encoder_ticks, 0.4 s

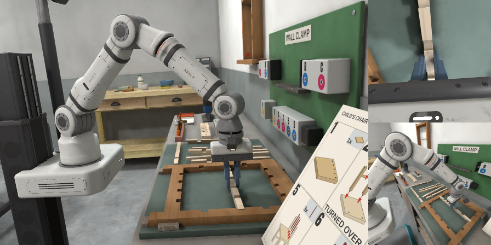R joints 23 42 91 0 48 64, 604 -234 37, 0 0 -100, -100 -4 0, 14. Torso joints 400. Camera 548 -1002 383, -9 97 -21, 99 7 -8
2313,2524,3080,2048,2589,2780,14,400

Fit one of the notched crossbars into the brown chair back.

2313,2529,3081,2048,2583,2781,0,399
